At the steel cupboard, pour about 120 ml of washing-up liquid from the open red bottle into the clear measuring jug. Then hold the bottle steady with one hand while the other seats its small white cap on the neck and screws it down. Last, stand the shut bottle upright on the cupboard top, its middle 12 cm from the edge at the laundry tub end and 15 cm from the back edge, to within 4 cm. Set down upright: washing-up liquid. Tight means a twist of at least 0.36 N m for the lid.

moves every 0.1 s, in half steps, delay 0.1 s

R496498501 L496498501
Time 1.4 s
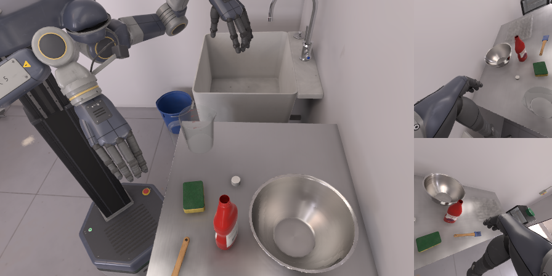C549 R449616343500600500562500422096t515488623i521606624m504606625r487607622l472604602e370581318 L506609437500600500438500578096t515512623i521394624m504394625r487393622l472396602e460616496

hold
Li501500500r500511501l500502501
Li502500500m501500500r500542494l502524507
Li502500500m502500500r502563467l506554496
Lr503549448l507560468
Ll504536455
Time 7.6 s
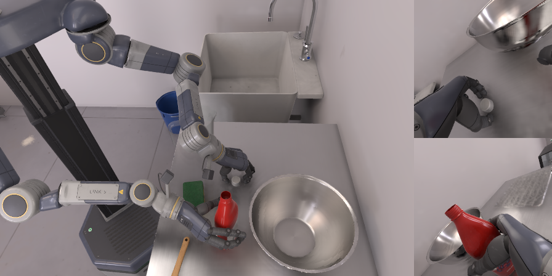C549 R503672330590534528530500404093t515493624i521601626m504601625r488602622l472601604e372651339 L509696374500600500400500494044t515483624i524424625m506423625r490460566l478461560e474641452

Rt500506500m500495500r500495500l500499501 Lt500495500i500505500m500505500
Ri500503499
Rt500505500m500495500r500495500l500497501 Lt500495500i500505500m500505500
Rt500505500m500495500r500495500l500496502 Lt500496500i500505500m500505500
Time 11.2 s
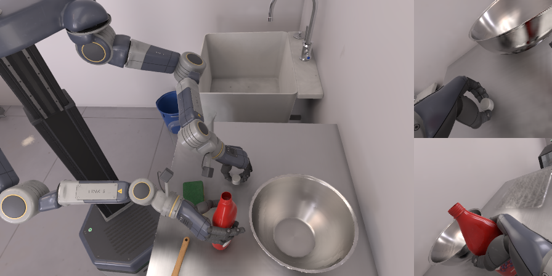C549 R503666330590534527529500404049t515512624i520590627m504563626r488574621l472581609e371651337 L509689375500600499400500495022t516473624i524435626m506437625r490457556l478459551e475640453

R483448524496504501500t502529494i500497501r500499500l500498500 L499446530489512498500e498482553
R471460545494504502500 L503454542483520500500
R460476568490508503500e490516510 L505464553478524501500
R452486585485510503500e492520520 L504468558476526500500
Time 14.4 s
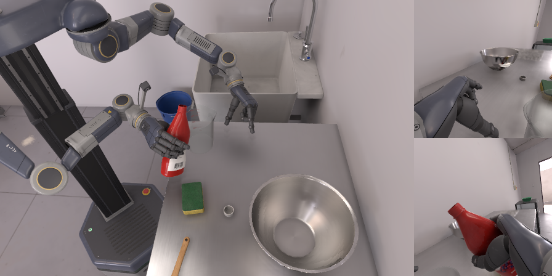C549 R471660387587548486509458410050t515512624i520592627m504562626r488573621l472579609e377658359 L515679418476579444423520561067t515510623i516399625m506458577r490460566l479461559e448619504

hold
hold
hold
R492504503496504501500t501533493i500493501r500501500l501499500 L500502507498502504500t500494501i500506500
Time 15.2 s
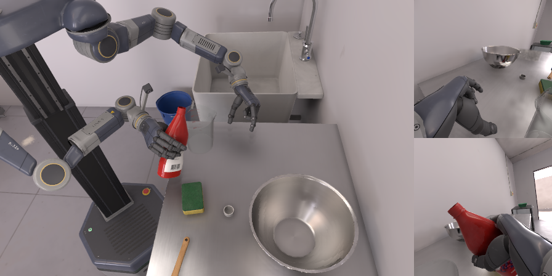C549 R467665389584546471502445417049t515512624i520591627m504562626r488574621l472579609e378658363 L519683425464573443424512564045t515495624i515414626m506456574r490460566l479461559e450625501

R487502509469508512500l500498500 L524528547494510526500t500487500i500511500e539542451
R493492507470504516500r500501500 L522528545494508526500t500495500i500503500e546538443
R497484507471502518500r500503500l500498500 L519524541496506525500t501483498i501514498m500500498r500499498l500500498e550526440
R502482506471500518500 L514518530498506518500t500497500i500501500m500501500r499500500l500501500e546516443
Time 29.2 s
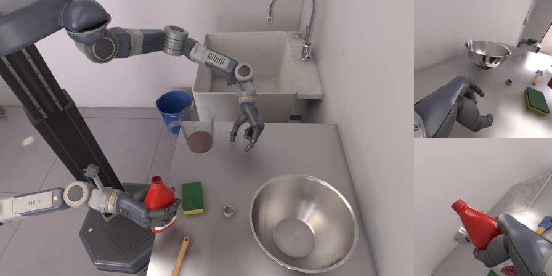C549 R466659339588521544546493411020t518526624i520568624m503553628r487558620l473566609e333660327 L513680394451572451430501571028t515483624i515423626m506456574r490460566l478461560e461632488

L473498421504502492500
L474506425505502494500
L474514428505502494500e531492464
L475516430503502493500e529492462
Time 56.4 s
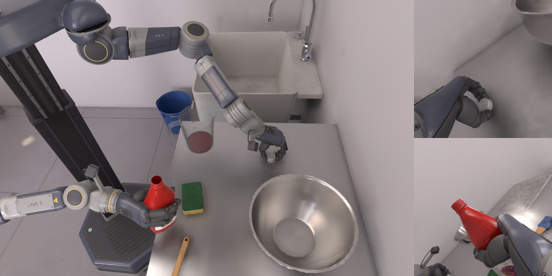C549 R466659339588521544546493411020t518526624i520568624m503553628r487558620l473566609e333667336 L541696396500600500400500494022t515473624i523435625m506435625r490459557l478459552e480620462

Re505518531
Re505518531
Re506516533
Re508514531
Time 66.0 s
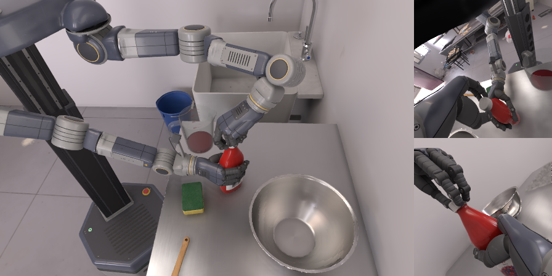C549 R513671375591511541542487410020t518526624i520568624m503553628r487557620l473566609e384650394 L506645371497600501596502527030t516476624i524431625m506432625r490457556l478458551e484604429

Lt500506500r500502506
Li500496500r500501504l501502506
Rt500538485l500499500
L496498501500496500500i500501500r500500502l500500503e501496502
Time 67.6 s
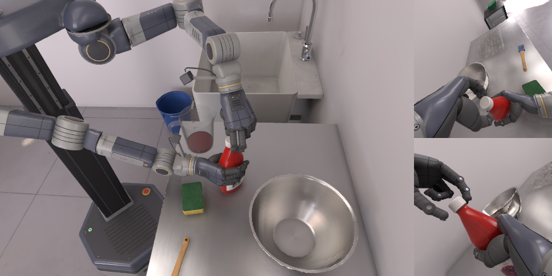C549 R513671375591510541542486410020t517526624i520568624m503553628r487558620l473565609e384650394 L506645372498600502458497590042t515482624i524425625m507424625r490460566l479461560e478596471

L494498499502418499500e504460478
L494498499502414499500e513482459
L494498499502412499500e520500445
L497498500502422499500
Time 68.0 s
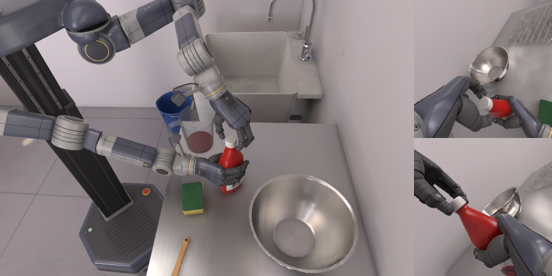C549 R513671375591510541542486410020t517526624i520568624m503553628r487558620l473565609e384650394 L506645372498600501409497541042t515482624i524425625m507424625r490460566l479461560e480591464

L497498500502440499500e518520446
L497498500502468499500
L496498501500490500500
hold
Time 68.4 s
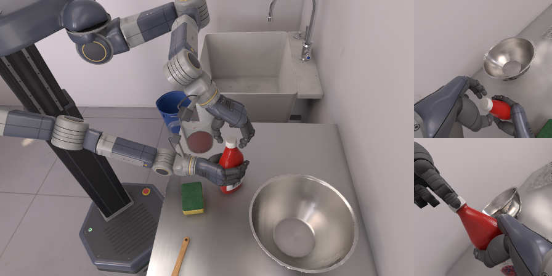C549 R513671375591510541542486410020t517526624i520568624m503553628r487558620l473565609e384650394 L506644372498600501402498521042t515482624i524425625m507424625r490460566l479461560e482593457

hold
hold
hold
hold
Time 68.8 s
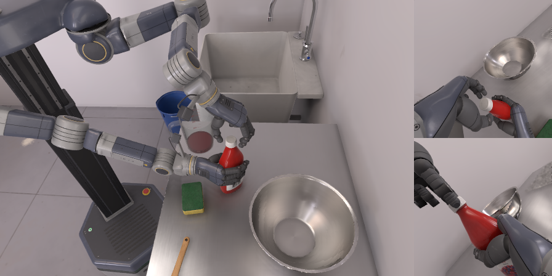C549 R513671375591510541542486410020t517526624i520568624m503553628r487558620l473565609e384650394 L506644372498600501402498521042t515482624i524425625m507424625r490460566l479461560e482593457

hold
Lt500499500i500501500m500501500
L497500500t500495500i500505500m500505500
L499500498
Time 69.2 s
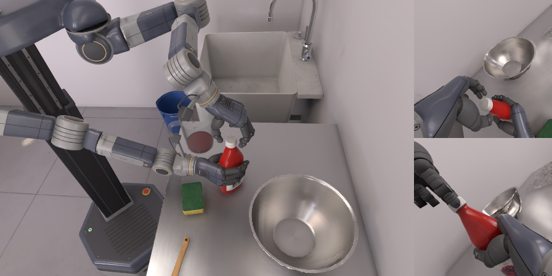C549 R513671375591510541542486410020t517526624i520568624m503553628r487558620l473565609e384650394 L506645372498600501402498521037t516480624i524428625m507427625r490460566l479461560e482593457

Lt499495500i500505500m500505500
L497498500t499496500i500505500m500505500
Lt500496500i500505500m500505500
Lt500496500i500505500m500505500
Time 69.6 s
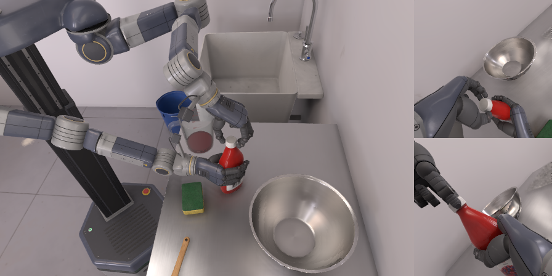C549 R513671375591510541542486410020t517526624i520568624m503553628r487558620l473565609e384650394 L506645372498600501402497521027t515476624i524433625m507433625r490460566l479461560e482593456

Lt500501500i500505500m500505500
L497498500500504500500t501494499i500503499m500503499
L496498501500526500500t502479494i499509497m499508496r500500498l500500498
L496498501498552501500t503466487i498514495m499513493r500500497
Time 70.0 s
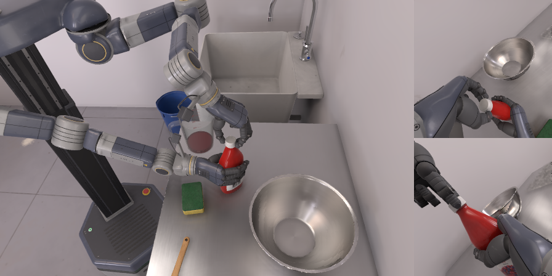C549 R513671375591510541542486410020t518526624i520568624m503553628r487558620l473565609e384650394 L506645372498600502404497529024t516474624i524435625m506435625r490460565l479461559e482594458

L497498502498572501500t503464485i497517494m499516493r500500497l501500497
L497498502497584500500i497518494m499517493r500500497e483520556
L497498500496586501500i497519493r500500497l501499498
L497498500498586501500r500500497l500500498
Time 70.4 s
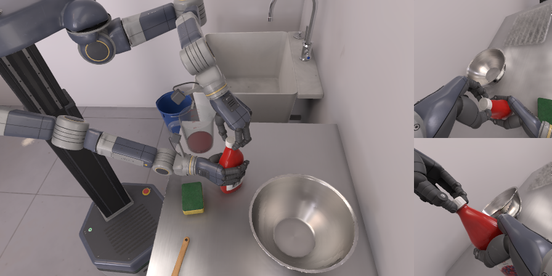C549 R513671376591510541542486410020t518526624i520568624m503553628r487558620l473565609e384650394 L506645372497600501443497582021t516472624i524436625m505436625r490460561l479460556e479600470

L499498498498588501500r500500497l500500498e499548506
L497498500497588500500
L497498500497588500500r500499498l500499498
L496498501497580500500
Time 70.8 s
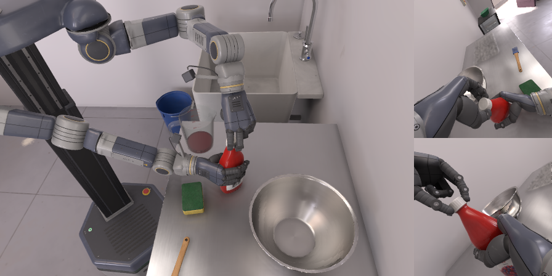C549 R513671375591511541542487410020t518526624i520568624m503553628r487558620l473565609e384649394 L506645372497600501505499600021t518472624i524435625m505437625r490460558l478460553e480610467

L496498501497564500500e513512456
L496498501500538500500t499466485m501514493r500499498l500499498
hold
Lt495466486r500499499
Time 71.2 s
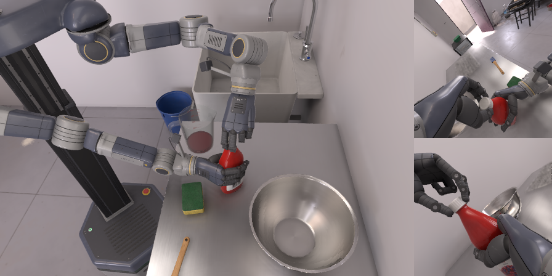C549 R513671375591510540542486410019t517526624i520568624m503553628r487558620l473565609e384650394 L506645372497600501528500596021t521472624i524435625m506438625r490459556l478459551e482611461

hold
Lt494466485m500513494r499498500
hold
Lt493465485
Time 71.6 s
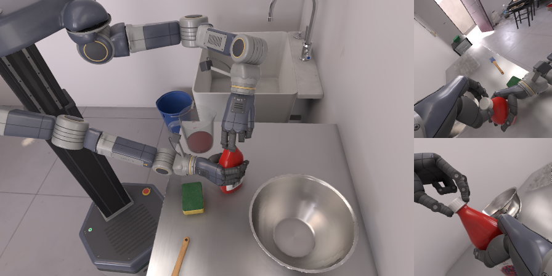C549 R513671375591510540541486410019t517526624i520568624m503553628r487558620l473565609e384650394 L506645372497600501528500596021t520472624i524435625m506438625r490457556l478459551e482611461

L496498501500512500500
L496498501500534500500
L496498501500552500500t492466485
L497498500498560501500e510492441
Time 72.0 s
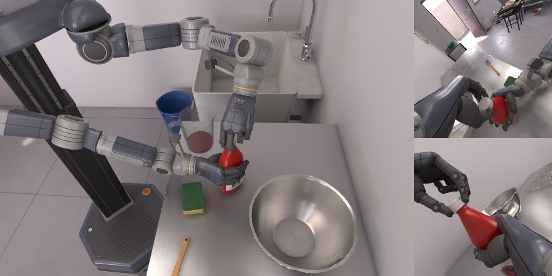C549 R513671375591510540541486410019t517526624i520568624m503553628r487558620l473565609e384650395 L506645372498600501548500588020t520472624i524435625m506438624r490457556l478459551e483611455

L496498501498552501500
L496496501500530500500
Lt489466485m500511495
Rt502537485l500499500 L495496503
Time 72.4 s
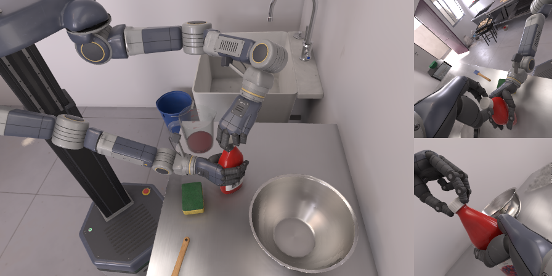C549 R513671375591510539541486410018t517527624i520567623m503553628r487558620l473565609e384650395 L506645372497600501567501575020t521472624i524434625m505439624r490457556l478459551e484610449

hold
Lt487466485
hold
hold
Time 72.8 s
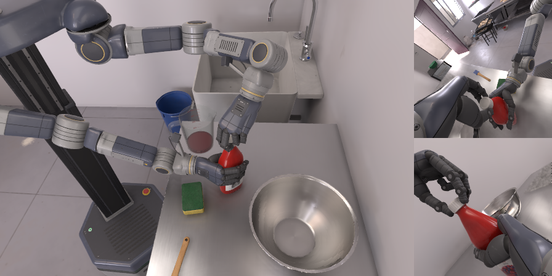C549 R513671375591510539541486410018t517527623i520567623m503553628r487558620l473565609e384649395 L506645372497600501566501575020t521472624i524434625m505439624r490457556l478459551e484610449

hold
hold
hold
hold
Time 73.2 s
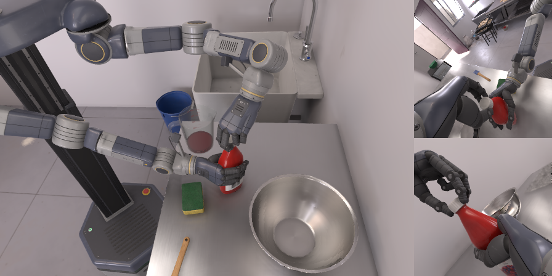C549 R513671375591510539540486410018t517527623i520567623m503553628r487558620l473565609e384649395 L506645372497600501566501575020t521472624i524434625m505439624r490457556l478459551e484610449

L496498501499520498500
L496498501499532498500
L496498501500524500500
hold
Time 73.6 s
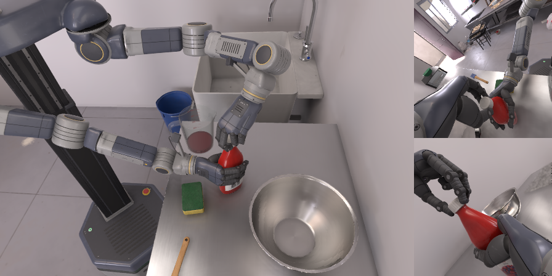C549 R513671376591510540541485410018t517527623i520567623m503553628r487558620l473565609e384649395 L506645371497600501576502564007t504462620i524436625m506443623r490457556l478459551e484609445

Lt497469487i497524492m500511496
Lt515482493i497518494m499510496
Lt515486495m499513494
Rt504537486m502482491l500499500 Li498512495m499515493
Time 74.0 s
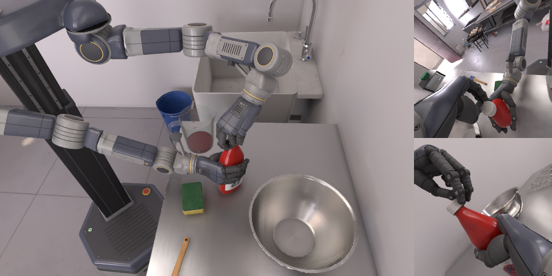C549 R514671376591512541542485411018t516527623i521566623m503553628r487558620l473565609e384649395 L505645371497600501577502563000t505448616i522447623m506442624r490457556l478459551e484609444

Lt512487494i498513495m499516492
Lt512486494m499517492
Lm501518491
Lt511490496i498507497m504515492l500500501
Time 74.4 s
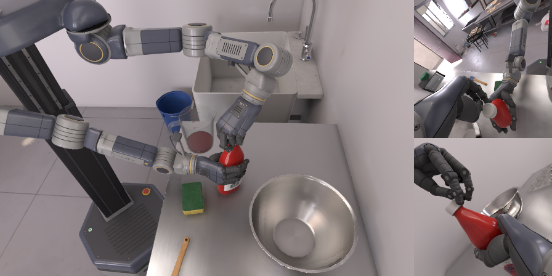C549 R514671376590512541542485411017t516527623i521566623m505553628r487557620l473565609e384649395 L505645371497600501577502563000t508447617i522451622m504442626r490457556l478459551e484609444

L501498504t507508503i501492501m503503496r500501502l501502502
Rt505536485m501482490r501498500l499498500 Lt502530507i502479503m501487499r500501505l501502504
Lt505538508i502474503m501481500r500502505l501502507
Lt503541507i501479502m501482501
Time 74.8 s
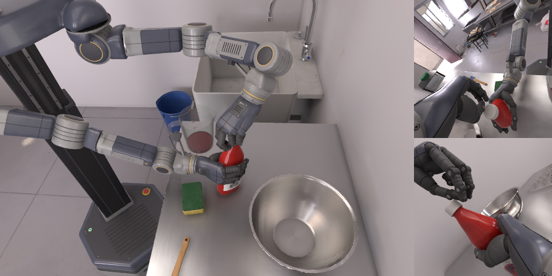C549 R514671377590513541543484411016t516528623i520566623m503552627r488557620l472564609e384649395 L505644371497600500578502563012t511459620i524432625m506431625r490458561l479461556e484609443

Lt506540503i500489500r500500502
Rt507537486i500498500m503484492r500499500l500498500 Lt508537501m500496500r500500502l500500502
Lt508535500r500500502
Rt504537485r500499500 Lt507533499r500500502
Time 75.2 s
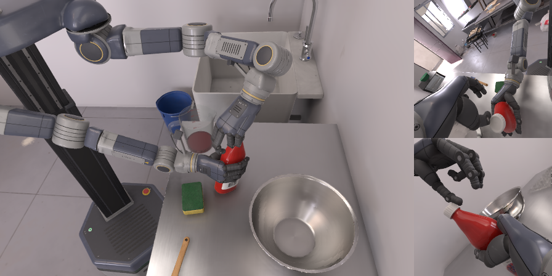C549 R514672378590515542544483412017t516526624i521565623m501552627r488555620l473565609e384649395 L505644370498600500578502563044t513480623i524421625m507421625r490459564l478461559e485609443

Lt508529498
Lt509528497r500501501
Rt504538485m504485492r500498500
Lt510524498r500501501
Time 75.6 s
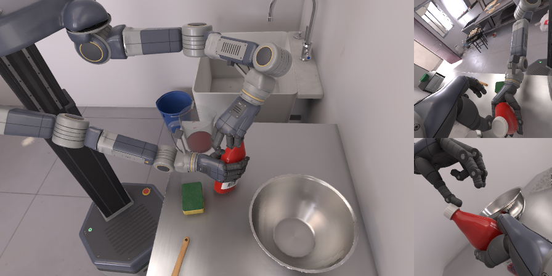C549 R514672379589516542544482412018t515526624i521565623m502552627r488555620l473565609e384649395 L504644370498600500578502562049t514485623i524421625m506421625r490459565l478461560e485609443

Lt510522498
Ri500498499r500501500 Lt510520498
Lt509517498
Lt509515498
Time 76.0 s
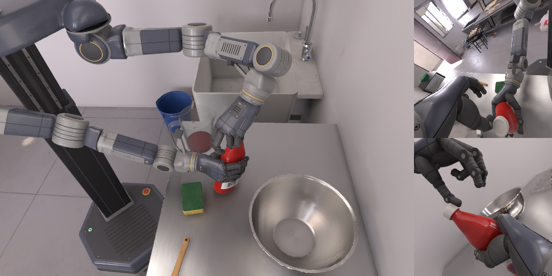C549 R514672379589516541544482412017t515525624i521564623m504552627r488555621l473565609e384649395 L505644370498600500578502562048t515484623i524421625m506421625r490460566l478461560e484609443

Lt508513498
Rm501484492r500499500
Lt507516500
hold
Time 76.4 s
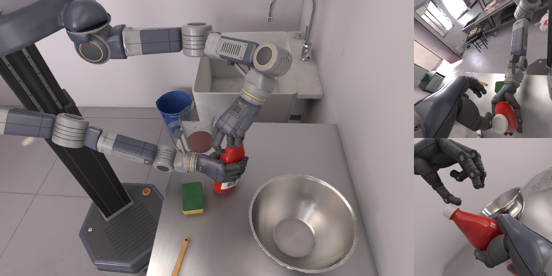C549 R514672378590516541544482412017t515525624i521564623m504552627r488555621l473565609e384649395 L505644370498600500578501562044t516480621i524421625m506421625r490460566l478461560e484609443

hold
Rr500501500
Lt507518500
hold
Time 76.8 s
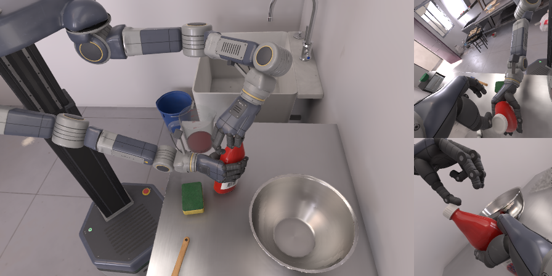C549 R514672378590516541544483412017t515525624i521564623m504552627r488555621l473565609e384649395 L505644370498600500578501562043t515479621i524421625m506421625r490460566l478461560e485609443

Rr500499500 Lt506518500
hold
Lt506518501
hold
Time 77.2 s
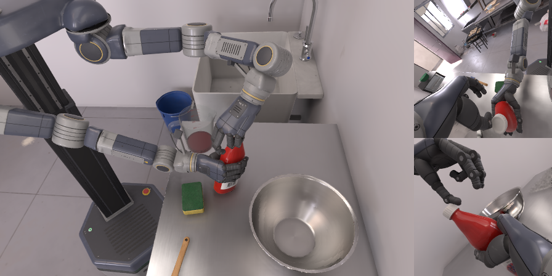C549 R514672378590516541544483412017t515525624i521564623m504552627r488555621l473565609e384649395 L505644370498600500578501562043t515479621i524421625m506421625r490460566l478461560e485609443

Rr500501500
hold
hold
Rr500499500
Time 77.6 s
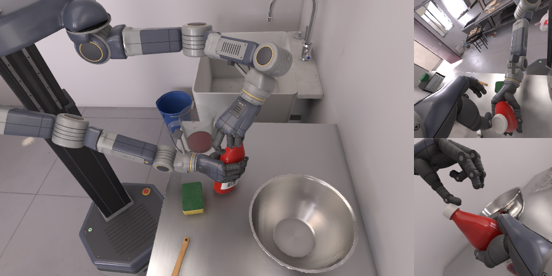C549 R514672378590516541544483412017t515525624i521564623m504552627r488556621l473565609e384649395 L505644370498600500578501562043t515479621i524421625m506421625r490460566l478461560e485609443

hold
hold
Lt506518500
Rr500501500
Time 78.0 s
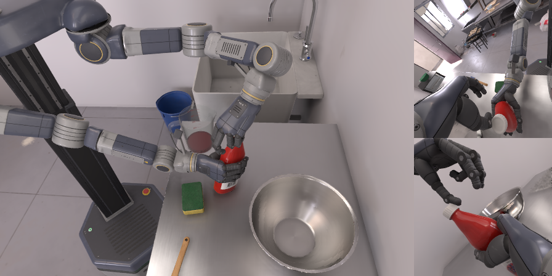C549 R514672378590516541544483412017t515526624i521564623m504552627r488555621l473565609e384649395 L505644370498600500578501562043t515479621i524421625m506421625r490460566l478461560e485609443

hold
Lt506518501
hold
Rr500499499
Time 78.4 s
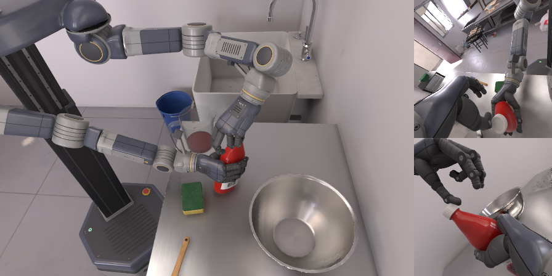C549 R514672378590516541544483412017t515526624i521564623m504552628r488556621l473565609e384649395 L505644370498600500578501562043t515479621i524421625m506421625r490460566l478461560e485609443

hold
Lt506517500
hold
hold
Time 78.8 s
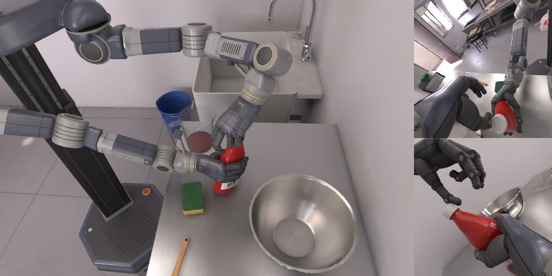C549 R514672378590516541544483412017t515526624i521564623m504552627r488555620l473565609e384649395 L505644370498600500578501562043t514479621i524421625m506421625r490460566l478461560e485609443

hold
hold
Lt505518501
hold
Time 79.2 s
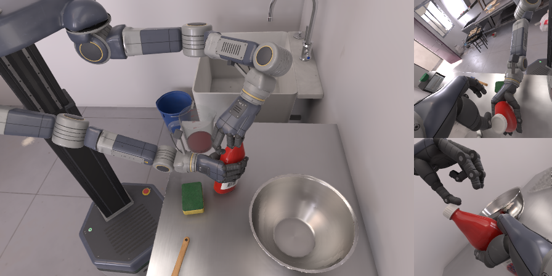C549 R514672378590516541544483412017t515526624i521564623m504552628r488555620l473565609e384649395 L505644370498600500578501562043t514479621i524421625m506421625r490460566l478461560e485609443

hold
hold
hold
L500502507
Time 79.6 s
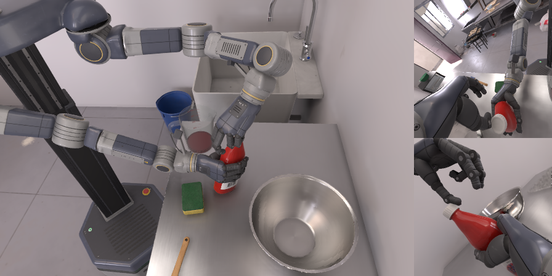C549 R514672378590516541544483412017t515526624i521564623m504552628r488555620l473565609e384649395 L505644370498600500578501562043t514479621i524421625m506421625r490460566l478461560e485609443

L496500501
L491494494
L489488491e500490497
L490478493
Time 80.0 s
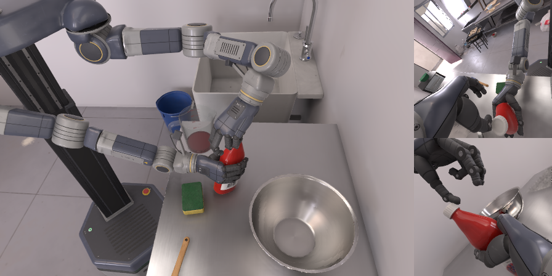C549 R513672377590513541543484411017t516526623i521564623m504552628r488555620l473565609e384649395 L503642368498600501578501563050t513486621i524421625m506421625r490460566l478461560e485608442

L492470496
R493500490t502537486m501483491r500499500 L493466500
L495466503
L496472505
